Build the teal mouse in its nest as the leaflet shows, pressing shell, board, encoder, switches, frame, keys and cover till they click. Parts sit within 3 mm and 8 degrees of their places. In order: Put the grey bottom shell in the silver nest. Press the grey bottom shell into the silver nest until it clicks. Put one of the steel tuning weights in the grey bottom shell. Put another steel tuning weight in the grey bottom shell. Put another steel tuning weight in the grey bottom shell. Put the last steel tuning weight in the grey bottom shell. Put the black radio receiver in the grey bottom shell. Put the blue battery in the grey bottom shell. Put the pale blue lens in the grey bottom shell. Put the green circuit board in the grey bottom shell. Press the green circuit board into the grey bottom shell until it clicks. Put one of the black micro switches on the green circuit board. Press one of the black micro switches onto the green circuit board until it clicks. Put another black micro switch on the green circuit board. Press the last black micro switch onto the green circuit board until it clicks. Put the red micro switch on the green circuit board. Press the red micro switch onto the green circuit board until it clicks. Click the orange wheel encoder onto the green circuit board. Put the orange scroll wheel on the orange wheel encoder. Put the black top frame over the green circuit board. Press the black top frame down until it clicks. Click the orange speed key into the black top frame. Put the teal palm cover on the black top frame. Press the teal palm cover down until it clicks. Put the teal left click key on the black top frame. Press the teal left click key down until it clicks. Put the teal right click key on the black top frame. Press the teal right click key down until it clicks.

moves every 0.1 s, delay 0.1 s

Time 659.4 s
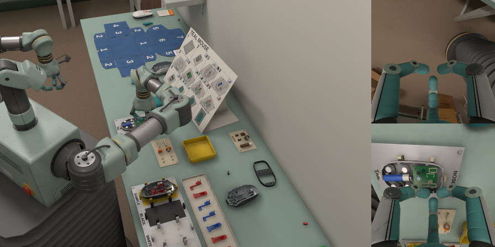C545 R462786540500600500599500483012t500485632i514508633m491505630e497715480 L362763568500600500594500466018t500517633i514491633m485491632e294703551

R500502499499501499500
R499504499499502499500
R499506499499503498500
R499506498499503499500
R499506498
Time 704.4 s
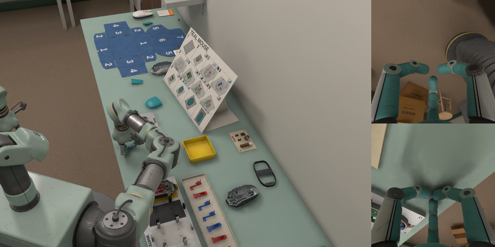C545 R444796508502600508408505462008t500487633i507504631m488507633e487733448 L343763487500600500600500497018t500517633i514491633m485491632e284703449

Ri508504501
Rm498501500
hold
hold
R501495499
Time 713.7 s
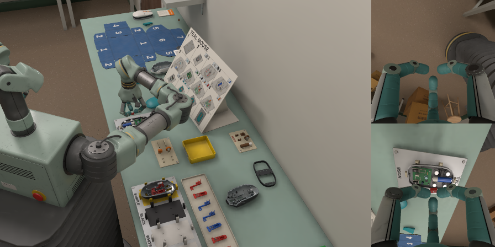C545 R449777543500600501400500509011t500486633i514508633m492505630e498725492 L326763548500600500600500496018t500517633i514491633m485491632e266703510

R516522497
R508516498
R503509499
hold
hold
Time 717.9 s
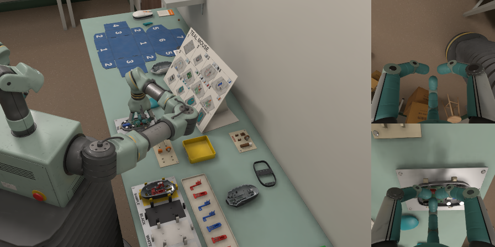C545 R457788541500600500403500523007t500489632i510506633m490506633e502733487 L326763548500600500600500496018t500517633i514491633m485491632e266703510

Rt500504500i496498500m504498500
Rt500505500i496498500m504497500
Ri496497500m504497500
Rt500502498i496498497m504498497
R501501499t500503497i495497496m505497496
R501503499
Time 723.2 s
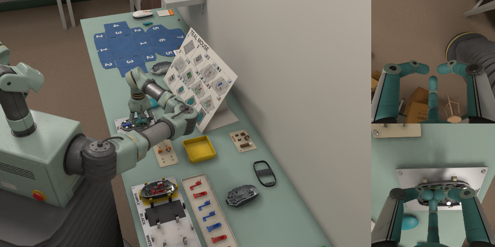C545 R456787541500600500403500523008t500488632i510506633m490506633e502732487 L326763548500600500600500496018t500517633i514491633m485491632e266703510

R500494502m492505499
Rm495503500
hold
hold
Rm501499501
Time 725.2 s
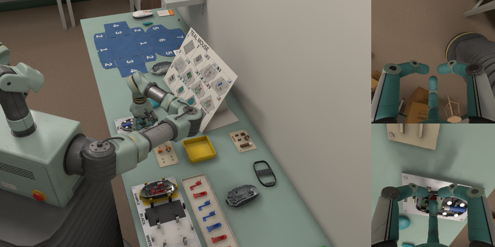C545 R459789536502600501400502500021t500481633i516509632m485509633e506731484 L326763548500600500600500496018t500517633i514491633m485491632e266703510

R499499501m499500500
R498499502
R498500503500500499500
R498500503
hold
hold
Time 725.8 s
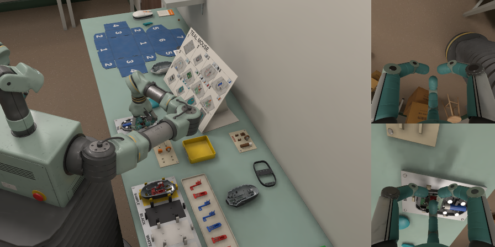C545 R458789538503600501400503500021t500481633i516509632m484509633e505731485 L326763548500600500600500496018t500517633i514491633m485491632e266703510

hold
hold
hold
R500499500
R500500500
hold
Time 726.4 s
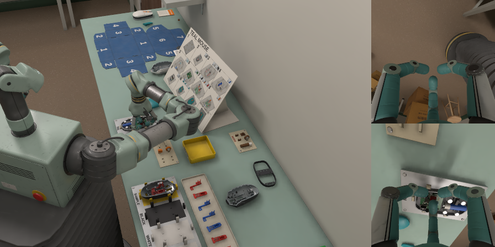C545 R458789538503600501400503500021t500481633i516509632m484509632e504731485 L326763548500600500600500496018t500517633i514491633m485491632e266703510

hold
R501500499
R501501499
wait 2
Rm498501501
Rm498501502
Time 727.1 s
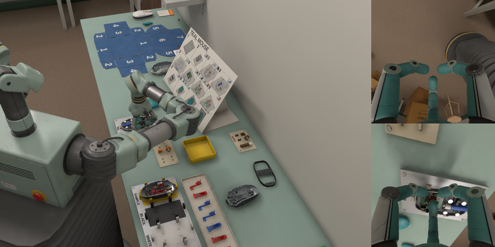C545 R458790538503600501400503500021t500481633i516509632m485509632e504732485 L326763548500600500600500496018t500517633i514491633m485491632e266703510

hold
hold
R500500499m497501502
hold
Rm497501503
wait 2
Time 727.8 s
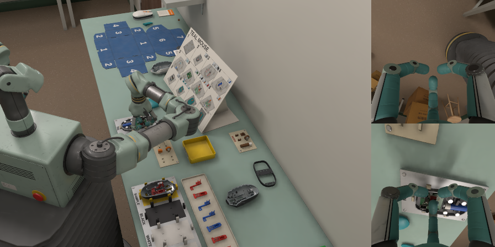C545 R458790538503600501400503501021t500481633i516509632m485509632e504732485 L326763548500600500600500496018t500517633i514491633m485491632e266703511

hold
Rm496501503
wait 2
R500501500m496502504
R500501501
R499501500
R499501499
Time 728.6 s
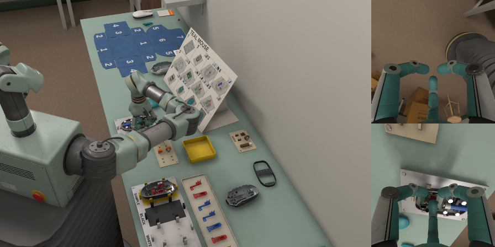C545 R458790538503600501400503501020t500481633i516509632m486508632e504732486 L326763548500600500600500496018t500517633i514491633m485491632e266703511

R499500498m494503504
R500500497
R501500497m494504505
R502501497m494504505
R503501498m494504505
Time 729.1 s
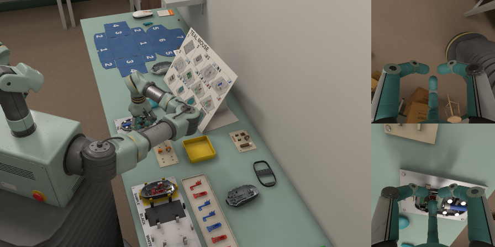C545 R458790538503600501400503501021t500481633i516509632m484508632e504732486 L326763548500600500600500496018t500517633i514491633m485491632e266703511

R503501500m494504504
hold
R501501501
R499501501m494503504
R498501501
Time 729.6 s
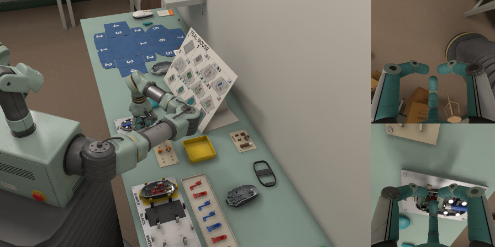C545 R459790538503600501400503501021t500481633i516509632m485510632e504731485 L326763548500600500600500496018t500517633i514491633m485491632e266703511

R499501500
R500501499m493503505
R500501498
hold
hold
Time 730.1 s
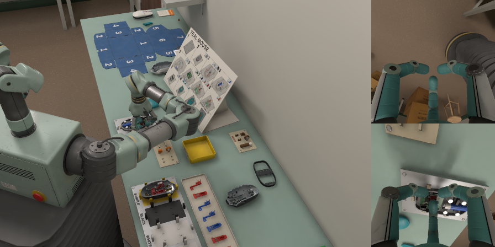C545 R458790538503600501400503501021t500481633i516509632m485509632e504731485 L326763548500600500600500496018t500517633i514491633m485491632e266703511

Rm493504505
hold
Rm492504505
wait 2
R500502499
R500503499
R500504499
R501505499m492505505
R501505499m492505506
R501505499
hold
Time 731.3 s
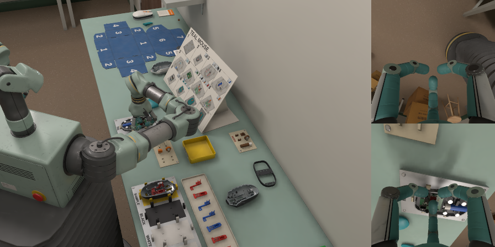C545 R458790538503600502400503500021t500481633i516509632m485509631e504732485 L326763548500600500600500496018t500517633i514491633m485491632e266703511

hold
Rm491505507
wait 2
R501504499m490506508
R501502499
R501501499
R500500499m489506508
hold
R499501500
R499501501m489505507
R499501502
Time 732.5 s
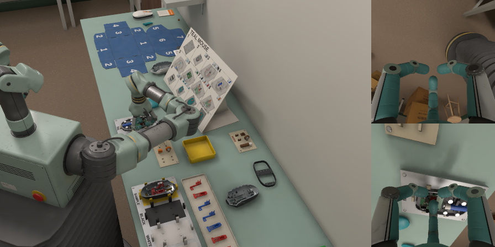C545 R458790538503600501400503501021t500481633i516509632m484509633e504732485 L326763548500600500600500496018t500517633i514491633m485491632e266703511

R499501503
R498501503
R498500503500500500500
Rm487506507
R498499503
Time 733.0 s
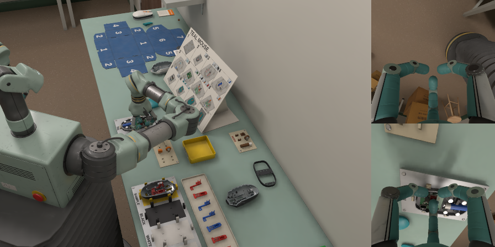C545 R458790538503600500400503501020t500481633i516509632m486508632e504731486 L326763548500600500600500496018t500517633i514491633m485491632e266703511

Rm486507507
Rm485507507
hold
Rm484507507
hold
Rm483508507
R498499503
R498500504m482508507
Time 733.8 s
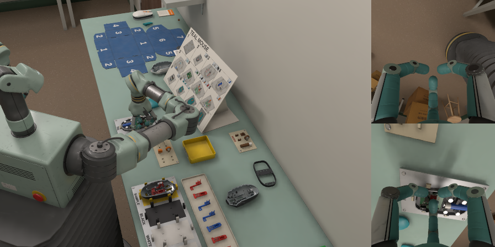C545 R458790538503600500400503501020t500481633i516509632m486508632e503731486 L326763548500600500600500496018t500517633i514491633m485491632e266703511

R497500505
R497500503m495502502
R498500502m499501500
R498500502m500501500
Rm501500500
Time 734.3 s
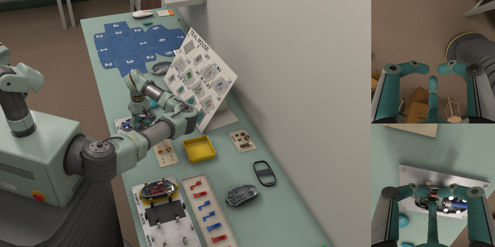C545 R457790540503600501400503501025t500481633i516509632m479511635e503731487 L326763548500600500600500496018t500517633i514491633m485491632e266703511

Rm501500500
Rm502500499
Rm502500499
Rt500501500m503500499
Rm503499499
hold
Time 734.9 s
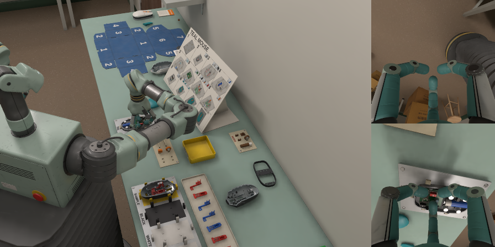C545 R457790540503600501400503501023t500481632i516509632m482511634e502731487 L326763548500600500600500496018t500517633i514491633m485491632e266703511

hold
R500495500m501499499
R500491500
R500482500
R501476497500499500500
R504476490500495500500
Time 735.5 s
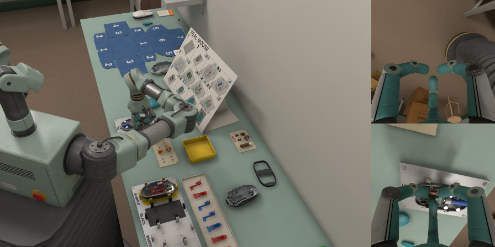C545 R457787541503600501400503501021t500482633i516509632m484509633e502729488 L326763548500600500600500496018t500517633i514491633m485491632e266703510

R509481481500489501500
R516488468500478501500
R522494455499469501500
R528498442499460501500
R532499435499455501500
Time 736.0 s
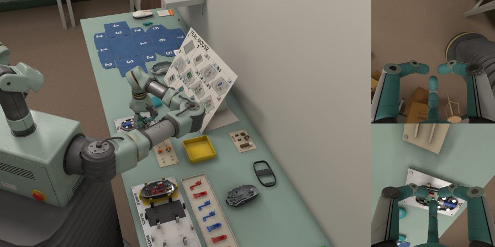C545 R462781530502600501403502475021t500482632i516509632m484509633e513724478 L326763548500600500600500496018t500517633i514491633m485491632e266703510

R531499437499456502500
R526499445498462501500
R519500459498472501500
R512502473499482500500
R507505486499490500500
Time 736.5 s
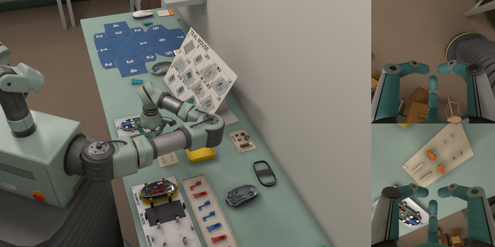C545 R472781509500600501428500431021t500482632i516509632m484509633e524721461 L326763548500600500600500496018t500517633i514491633m485491632e266703510

R503507494
R501506497
hold
hold
hold
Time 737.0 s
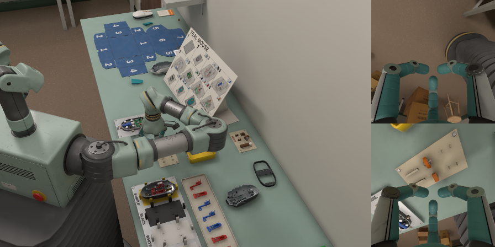C545 R473784506500600500434500425021t500482632i516509632m484509633e525721458 L326763548500600500600500496018t500517633i514491633m485491632e266703511

hold
hold
hold
R499499500
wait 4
R506495496500501500500 L500498500500495500500
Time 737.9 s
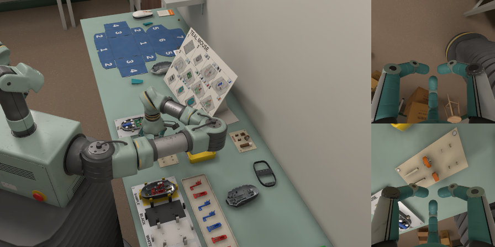C545 R473784506500600500434500425021t500482632i516509632m484509633e525722458 L326763548500600500600500496018t500517633i514491633m485491632e266703511

R513490492500503500500 L499498502500489500500
R526480485500506500500 L498498505500477500500
R538471477501508500500 L498499507500465500500
R553461470501511500500 L497499511500451500500
R562457464501513500500 L496499513500441500500
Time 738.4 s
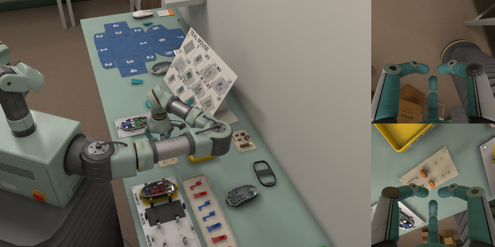C545 R484776500500600500428500431021t500482632i516509632m484509633e530716446 L326763550500600500595500531018t500517633i514491633m485491632e266704511

R562459464500513500500 L495498515500435500500
R555467467500512500500 L495499516500433501500
R542478475500509500500 L494499517500432501500
R529487483500506500500 L494499517500431500500e507499508
R516494491 L494499517501431500500
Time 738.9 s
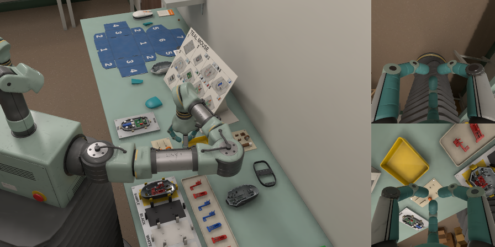C545 R505764488500600501418500443021t500482632i516509632m484509632e533711423 L323763557500600500532500595018t500517633i514491633m485491632e268705514

L494499517501431500500
L494499516500431500500
L494500516500431500500
L495506516500432500500
L495513516500433500500
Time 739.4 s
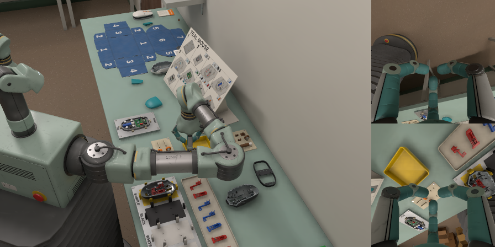C545 R507763487500600501417500444021t500482632i516509632m484509632e533711421 L321764564500600500439500579018t500517633i514491633m485491632e270706516

L495521514500439500500
L495526513501447500500
L496524509501460500500
L497519506501472500500
hold
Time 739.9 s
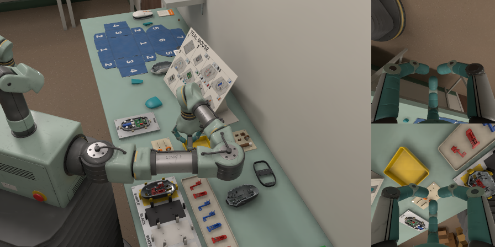C545 R507763487500600500417500443021t500482632i516509632m484509632e533711421 L320772569500600500403500525018t500517633i514491633m485491632e271711518

L500504501500493500500
hold
L500499499
hold
hold
B500501499
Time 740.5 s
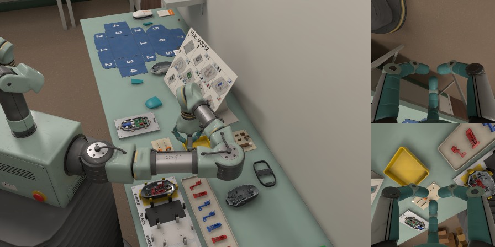C545 R507763487500600500418500443021t500482632i516509632m484509632e533711421 L320774570500600500401500515018t500517633i514491633m485491632e272712518

B501504497
B503509493
B505515489
B506520485
R497498500 B508524481
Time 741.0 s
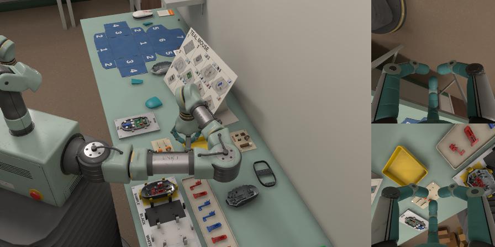C545 R504763486500600501416500446021t500482632i516509632m484509632e528711421 L320774575500600500402500518018t500517633i514491633m485491632e270712525

B510529478
B511533474
B512537471
B514541468
B516546465
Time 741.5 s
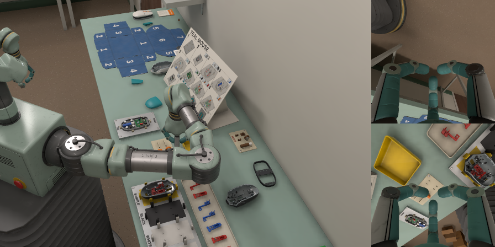C545 R494763486500600501411500455021t500482632i516509632m484509632e512711418 L319774593500600500404500528018t500517633i514491633m485491632e265712548

B517550461
B518553459
B520556456
B521559454
B522562452
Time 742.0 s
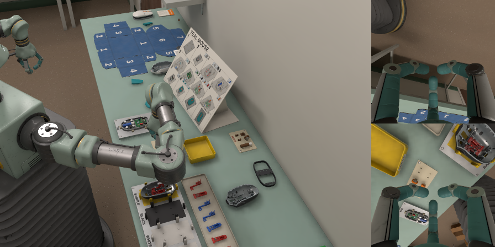C545 R478763489500600501405500469021t500482632i516509632m484509632e485711419 L322774621500600500409500543018t500517633i514491633m485491632e262712585

B523564450
B524566448
B524568447
B525569446
B525570444
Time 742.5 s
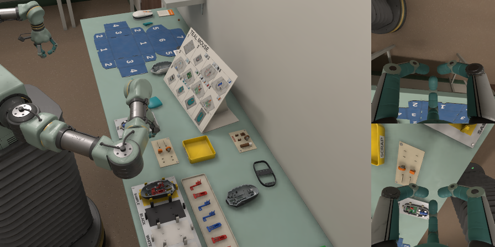C545 R460763495500600500401500488021t500482632i516509632m484509632e453711425 L332774655500600500419500559018t500517633i514491633m485491632e266712631

B526571444
B526572444
B526572444
B526572443
B526572444
